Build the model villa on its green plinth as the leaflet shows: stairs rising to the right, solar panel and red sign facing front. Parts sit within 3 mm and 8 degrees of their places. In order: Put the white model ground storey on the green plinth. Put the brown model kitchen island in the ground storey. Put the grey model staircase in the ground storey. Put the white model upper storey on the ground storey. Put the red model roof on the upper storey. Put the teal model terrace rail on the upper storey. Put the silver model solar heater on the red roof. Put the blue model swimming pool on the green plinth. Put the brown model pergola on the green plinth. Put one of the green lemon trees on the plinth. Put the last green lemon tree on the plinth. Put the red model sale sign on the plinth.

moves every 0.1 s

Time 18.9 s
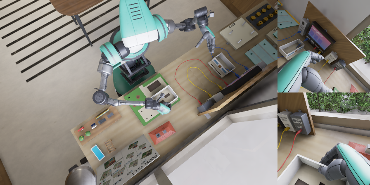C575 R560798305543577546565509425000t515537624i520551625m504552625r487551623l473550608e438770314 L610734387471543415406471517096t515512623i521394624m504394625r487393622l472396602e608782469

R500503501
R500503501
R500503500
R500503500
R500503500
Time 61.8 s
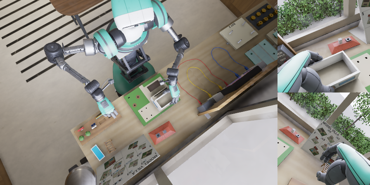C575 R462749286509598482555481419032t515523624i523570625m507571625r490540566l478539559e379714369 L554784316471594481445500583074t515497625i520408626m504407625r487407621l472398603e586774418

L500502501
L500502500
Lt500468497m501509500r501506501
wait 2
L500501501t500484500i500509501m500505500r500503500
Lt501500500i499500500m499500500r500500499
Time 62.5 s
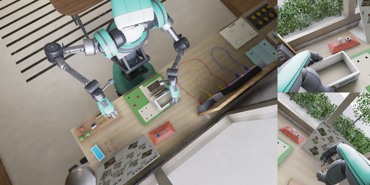C575 R462749286509598482555481419032t515523624i523570625m507571625r490540566l478539559e379714369 L554785316471594481445500583075t515498625i521407626m504407625r487407622l472398603e586775419

Lt500501500i500499500m500499500r500499500
L500500500t500501500i500498500m500498500r500498500
Lt500501500i500498500m500498500r500497500
Lt500502500i500497500m500497500r500497500
Lt500506500i500495500m500495500r500495500l500499499
Li500497500
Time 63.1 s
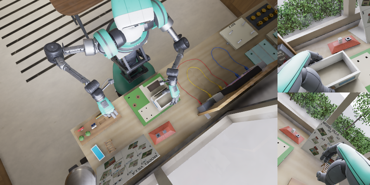C575 R462749286509598482555481419032t515523624i523570625m507571625r490540566l478539559e379714369 L554785316471594481445500583087t515504624i521401626m504402625r487402621l472397603e586775419

Ll500498499
Ll501500500
L500497500l501500500
L501493501
L502486502
L503480502l499501501
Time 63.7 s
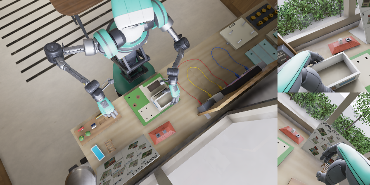C575 R462749286509598482555481419032t515523624i523570625m507571625r490540566l478539559e379714369 L555783317471594481445500583090t515506624i520401626m504400625r487400621l473396603e586774418

L503478502l500502501
L503481502l500503502
L502487502l500503502
L500493501
hold
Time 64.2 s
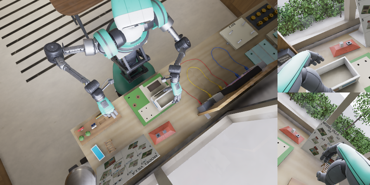C575 R462749286509598482555481419032t515523624i523570625m507571625r490540566l478539559e379714369 L556775317471594481445500583090t515506624i520401626m504400625r487400621l472400605e587771416

hold
hold
B500499500
B500496500
L500500500 B500490500
B500484500
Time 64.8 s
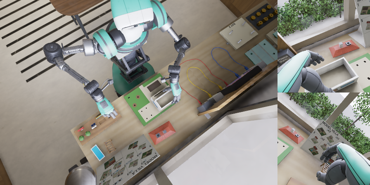C575 R460749285508598482555481419032t515523624i523570625m507571625r490540566l478539559e377714368 L554775316471594481445500583090t515506624i520401626m504400625r487400621l472400605e586771415

B500479500
B500474500
R499500500 B500470500
B500465500
B500461500
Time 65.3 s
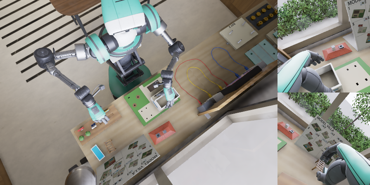C575 R447749277509598482555481419032t515523624i523570625m507571625r490540566l478539559e366714361 L542775308471594481445500583090t515506624i520401626m504400625r487400621l472400605e574771407

B500456501
B500452501
B500449500
B500446500
B500444500
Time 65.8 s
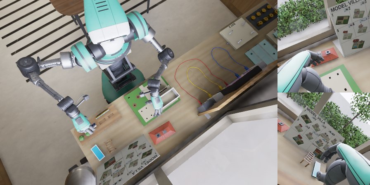C575 R426749262509598482556481419032t515523624i523570625m507571625r490540566l478539559e345714346 L520775293471594481445500583090t515506624i520401626m504400625r487400621l472400605e554771394

B501441501
B501439500
B500438500
B500437500
B500437501
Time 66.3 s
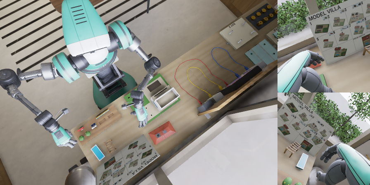C575 R400749244509598482556481419032t515523624i523570625m507571625r490540566l478539559e320714328 L494775275471594481445500583090t515506624i520401626m504400625r487400621l472400605e528771376

B500436501
B500437500
B500438500
B500440500
B500441501
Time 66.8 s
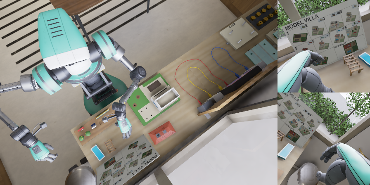C575 R374749226509598483556481419032t515523624i523570625m507571625r490540566l478539559e293714310 L468775257472594481444500583090t515506624i520401626m504400625r487400621l472400605e502771358

B501443501
B500446500
B500450500
B500453500
B500456500
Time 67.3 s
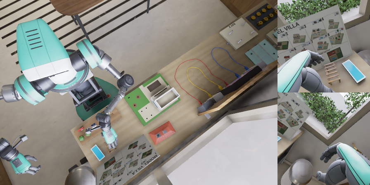C575 R352749211509598483556481419032t515523624i523570625m507571625r490540566l478539559e271714294 L447775242472594481444500583090t515506624i520401626m504400625r487400621l472400605e479771342

B500460500
B500465500
B500470500
B500475500
B500480501
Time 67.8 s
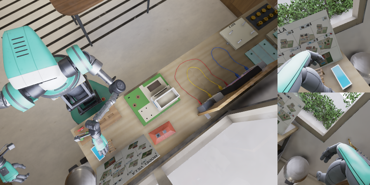C575 R339749201509598483556481419032t515523624i523570625m507571625r490540566l478539559e257714284 L433775233472594481444500583090t515506624i520401626m504400625r487400621l472400605e465771332

B500485501
B500491500
B500496499
hold
hold
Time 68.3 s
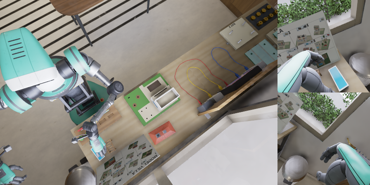C575 R337749200509598483556481419032t515523624i523570625m507571625r490540566l478539559e253714282 L431775231472594481444500583090t515506624i520401626m504400625r487400621l472400605e461771330

hold
hold
hold
Li501499500
Lt500501500i501498500m501499500r500506500l500501500
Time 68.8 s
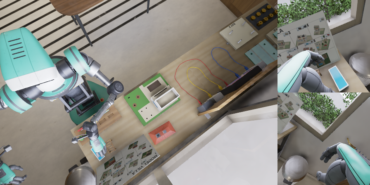C575 R337749200509598482556481419032t515523624i523570625m507571625r490540566l478539559e253714282 L431775231472594481444500583090t515506624i521401626m504400625r487401621l472401605e461771330

Lt500503499i502496499m501497500r500529495l502517505
Lt500505499i502495499m502495500r501552475l505545498
Lt500505499i502495499m502494500r503549452l507558472
Lr505527452l505539454
Lr502507475l504512460
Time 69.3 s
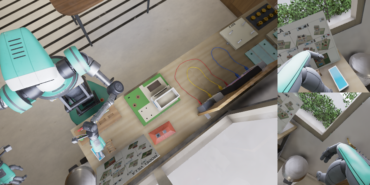C575 R337749200509598482556481419032t515523624i523570625m507571625r490540566l478539559e253714282 L431775231472594481444500583096t515512623i524394624m506394625r490460571l478462571e461771330

Ll501500483
Lr500500496l501499493
L504500501500499500500t500496501i500505501m500505500
L511501504499496499500t500490501i500510501m500511500
L522503507498492499500t500489501i500512501m500512500
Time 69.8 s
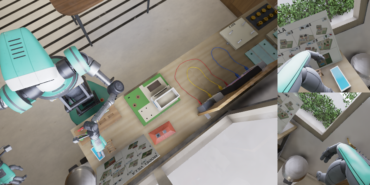C575 R337749200509598483556481419032t515523624i523570625m507571625r490540566l478539559e253714282 L434775232473594479441501581088t515505624i523402626m506401625r490460566l479461559e462771331

L532505510497488499500t500487500i500512500m500512500
L540506513496485498500t500488500i500511500m500512500
L544507514495483498500t500488500i500511500m500512500
L547508515494482498500t500487500i500511500m500512500
L547509515494481499500t500488500i500511500m500512500
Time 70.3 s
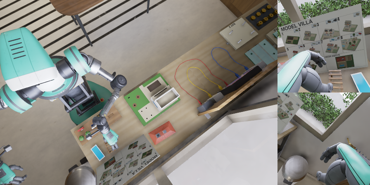C575 R337749200509598483556481419032t515523624i523570625m507571625r490540566l478539559e253714282 L456779238483592465421509561050t515486624i523420626m506420625r490460566l479461559e467775342

L547508515495481499500t500499500i500501500m500501500e508502523
L547508514495482499500t500490499i500505499m500505499r500500499l500500499
L548507514494482499500t500499500i500504500m500504500r499500500l500500501
L547508514494482500500t500497500l500500501
L547508514494482500500t500493499i500504500m500504499l500501500
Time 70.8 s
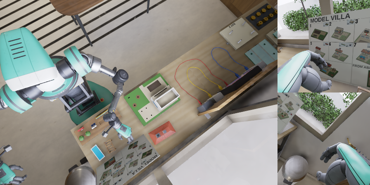C575 R337749200509598482556481419032t515523624i523570625m507571625r490540566l478539559e253714282 L481783244497588452406514531037t515480624i523427626m506427625r490460566l479461560e469776353

L547508514494482500500t500499500i500501500m500501500
L548509515493481500500e502501513
L547508514493482501500m500499501e502500510
L547508514493482501500l500499500e501501507
L546508514493482501500e499502504
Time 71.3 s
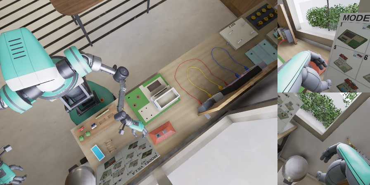C575 R337749200509598482556481419032t515523624i523570625m507571625r490540566l478539559e253714282 L506787251512581443401514498035t515479624i523428625m506428626r490460566l478461559e470777359

L547508514493482502500e499502502
L547508514492483502500r501500500e499501499
L547508514492483502500e499501496
L547508514492482503500e499500493
L545507513492483503500e499498490
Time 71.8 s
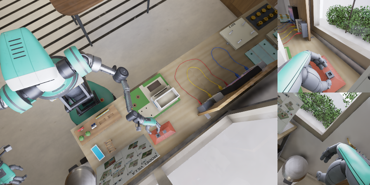C575 R337749200509598482556481419032t515523624i523570625m507571625r490540566l478539559e253714282 L531791257527574439406506466035t515479624i523428625m506428626r490460566l478461559e469778358

L541507512493485503500e499497490
L534505510494488502500e500497490
L524504507496491501500
L515502505498494501500
L507500502499497500500
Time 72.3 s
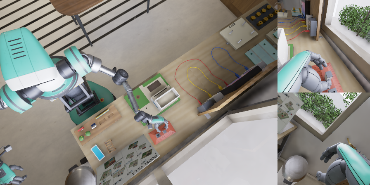C575 R337749200509598482556481419032t515523624i523570625m507571625r490540566l478539559e253714282 L545793261534571438413500451035t515479624i523428625m506428626r490460566l478461559e469776354

hold
L499500500
hold
hold
L504507498
L508514496
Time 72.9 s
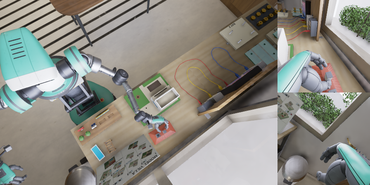C575 R337749200509598482556481419032t515523624i523570625m507571625r490540566l478539559e253714282 L546794261535570438413500451035t515479624i523428625m506428626r490460566l478461559e469777353

L508520494
L507521493
L505519493
L504514495
L501507498
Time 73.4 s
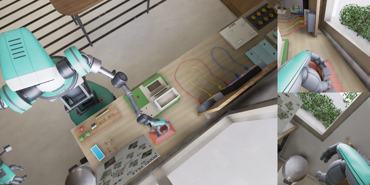C575 R337749200509598482556481419032t515523624i523570625m507571625r490540566l478539559e253714282 L549804258535570438413500451035t515479624i523428625m506428626r490460566l478461559e467777349

L500502499
hold
L500500500t500497500i500503500m500503500
Lt500495500i500505500m500506500
Li500505500
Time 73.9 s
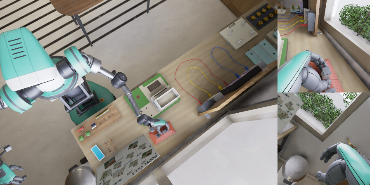C575 R337749200509598482556481419032t515523624i523570625m507571625r490540566l478539559e253714282 L549804257535570438413500451030t515476624i524431625m506431626r490460566l478461559e467777348

Lt500496500i500505500m500506500
Lt500496500i500505500m500506500
Lt500496500i500505500m500506500
Lt500496500i500506500m500501500
Lt500496500i500506500
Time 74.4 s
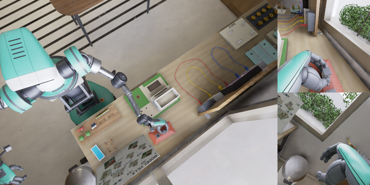C575 R337749200509598482556481419032t515523624i523570625m507571625r490540566l478539559e253714282 L549804257535570438413500451018t515471625i524438626m506437626r490460566l478461559e467777348

Lt500499500i500501500m500502499
Lt501490497i499505498m500507498r500500499l501500499
Lt502480493i498509496m499511495r500500497l501500497
Lt502474490i498513495m499513494
Lr500500497
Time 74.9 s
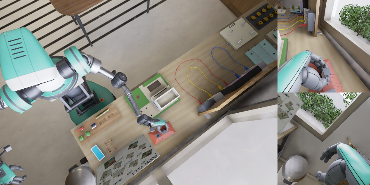C575 R337749200509598482556481419032t515523624i523570625m507571625r490540566l478539559e253714282 L549804257535570438413500451014t515469624i524440625m506440625r491460563l479461556e467777348

Lr500500497l500500498
Ll500500498
Lr500500497l500499498
hold
L500498501r499500497l500499498
L500491501
L501483502
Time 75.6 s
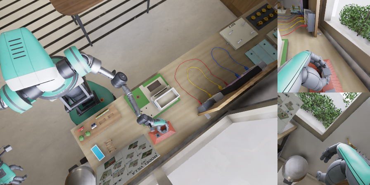C575 R337749200509598483556481419032t515523624i523570625m507571625r490540566l478539559e253714282 L549802257535570438413500450014t515469624i524440625m506439625r490460558l478459553e467777348

L502473505r500499499l500499498
L504466510499499501500e509490508
L507459516e512488512
L510456523500499500500i498513495r500498499e512487515
L511456528e511488518
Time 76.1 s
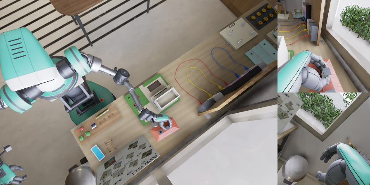C575 R337749200509598483556481419032t515523624i523570625m507571625r490540566l478539559e253714282 L552784265536570438414499449014t515469624i524440625m506439625r490458557l478458551e472773353

L512456532500499500500e511488520
L511461536500498500500e510489522
L510464539500498500500e509490525
L508469543500498500500e507490531
L506476548500498500500
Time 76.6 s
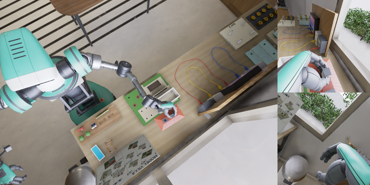C575 R337749200509598483556481419032t515523624i523570625m507571625r490540566l478539559e253714282 L558766285538570440415499447014t515469624i524440625m506440625r490458556l478458551e476767366

L503483552500497500500
L501489553
L499495553500498501500
L497499552500498501500
L496504545500498500500
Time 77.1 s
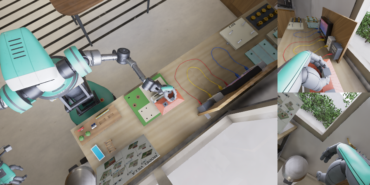C575 R337749200509598483556481419032t515523624i523570625m507571625r490540566l478539559e253714282 L558762312540570441417499444014t515469624i524440625m506439625r490458556l478458551e475763389

L497508535
L498513520t504475490m500512495r500499499
L499514508e495504507
L500510501
hold
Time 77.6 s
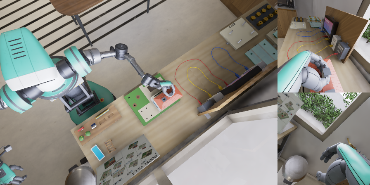C575 R337749200509598483556481419032t515523624i523570625m507571625r490540566l478539559e253714282 L557768319540570441418499443014t515469624i524440625m507439625r490457556l478458551e471764399

hold
hold
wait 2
L499501499501499501500
L499502499501498502500
L499502499501498502500
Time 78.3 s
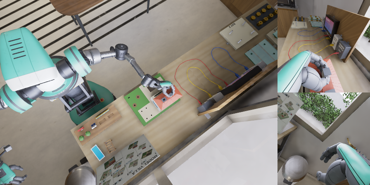C575 R337749200509598482556481419032t515523624i523570625m507571625r490540566l478539559e253714282 L557769319540571443419499442014t515469624i524440625m507439625r490457556l478458551e471764398

L499502500500498502500
L499503500
L500503500
L500503500
L500503500
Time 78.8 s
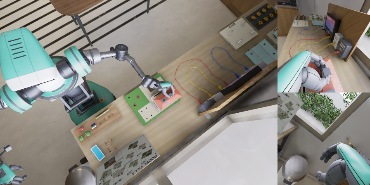C575 R337749200509598482556481419032t515523624i523570625m507571625r490540566l478539559e253714282 L557771318540572443420497441014t515469624i524440625m507439625r490457556l478458551e471764397

L499503500
L499503500t505475491m499513495
L500502501
L500502501
hold
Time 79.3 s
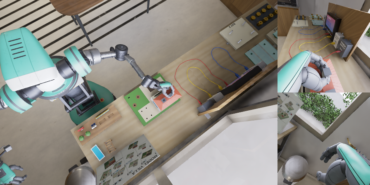C575 R337749200509598482556481419032t515523624i523570625m507571625r490540566l478539559e253714282 L557772319540572443420498441014t516469624i524440625m507440626r490457556l478458551e471765398

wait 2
L500502499t502487496i498506498m499507497
Lt499500500i500501500m500501500
Lt500501500i500499500m500499500
Lt500501500i500498500m500498500
L500501500t500501500i500498500m500498500
Lt500502500i500497500m500497500
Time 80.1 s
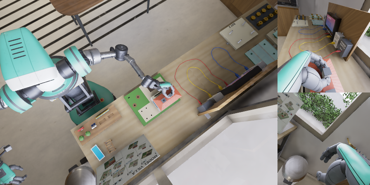C575 R337749200509598482556481419032t515523624i523570625m507571625r490540566l478539559e253714282 L557772318540572443420497441019t516472624i524438625m507437626r490457556l478458551e471765397

Lt500507500i500493500m500491500r500502504l500501503
Lt499505500m499491500r500501503
Lt499502500m499492499r500502507l501502506
Lm498496500r500501504l500501504
L500497501m499498500l500500503
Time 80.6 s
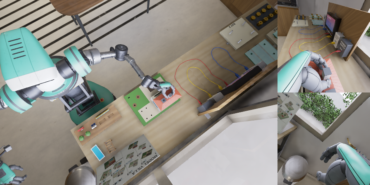C575 R337749200509598482556481419032t515523624i523570625m507571625r490540566l478539559e253714282 L557772318540572443420497441032t515476624i524431625m506428625r490459562l478460556e471765397

L498493503r500500502l500500502
L497486505i499500500m500501500
L495479507m500503500r500500502
L495476507r500500502l501500501e502490505
L495479506
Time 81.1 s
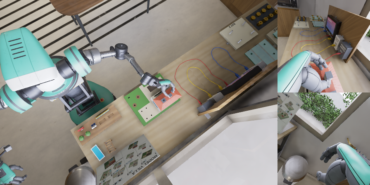C575 R337749200509598482556481419032t515523624i523570625m507571625r490540566l478539559e253714282 L555765321540572443420497441031t515476624i523431625m506430625r490459565l478460558e471763399

L497486504
L498494502l500501501
hold
hold
L499498495502502498500t500497500i500503500m501502500
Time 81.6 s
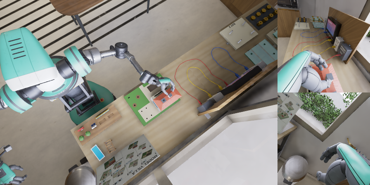C575 R337749200509598482556481419032t515523624i523570625m507571625r490540566l478539559e253714282 L554761322540572443420498441030t515476624i523431625m506430625r490459566l479461560e471762400

L497495490503505496500t500495500i500505500m501504500
L495493483505508492500t500495500m500504500
L494492478506511490500i500501500m500501500
L492491474507513489500t501491498i500504499m500504499r500500499l500499498
L491491473507514488500t500499500i500501500m500501500r500500501l500499500
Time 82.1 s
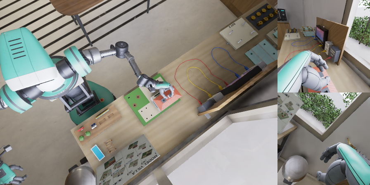C575 R337749200509598482556481419032t515523624i523570625m507571625r490540566l478539559e253714282 L551758312541572444412516456016t516467624i523437625m506435625r490460565l478461559e473759399

L490493472507514488500t500495498i500504499m500503499r500500499l500500499
L489494472507514488500t499504501i500499501m500500501r500500501l500500501e503491500
L488494473508514488500
L487495474508514488500
L487496474507514488500i500499500
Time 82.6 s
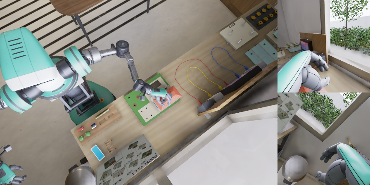C575 R337749200509598482556481419032t515523624i523570625m507571625r490540566l478539559e253714282 L545755298543570443410540482019t515470624i523436626m506436626r490460566l478461560e474755399

L487497474507514488500
L486498475507514488500
L485499476507515488500
L485499476507515488500
L484499477507514488500
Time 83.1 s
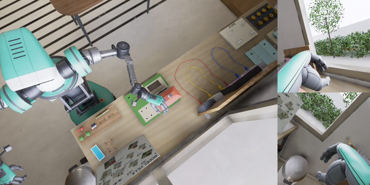C575 R337749200509598482556481419032t515523624i523570625m507571625r490540566l478539559e253714282 L537754285543569442420559511020t515471624i523436626m506436626r490460566l478461560e475756397

L484500478506514488500
L483501479506514487500
L483502480506514487500
L483502481507514487500e502496498
L483502482506514487500
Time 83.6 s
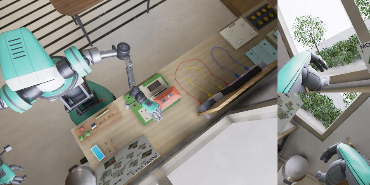C575 R337749200509598482556481419032t515523624i523570625m507571625r490540566l478539559e253714282 L529755275544566439442573536020t515471624i523436626m506436626r490460566l478461560e475757395

L482502483506513487500
L481504484506513487500
L481502485506514487500
L481503486506514487500
L481503486506514487500
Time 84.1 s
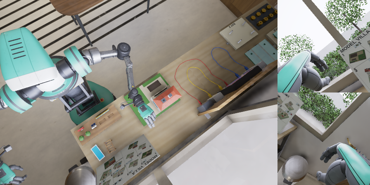C575 R337749200509598482556481419032t515523624i523570625m507571625r490540566l478539559e253714282 L519756267544562435471578555020t515471624i523436626m506436626r490460566l478461560e476756395

L480505487505513486500
L480504488505513486500
L480505490505514486500
L480504491505514486500
L480506492505513486500
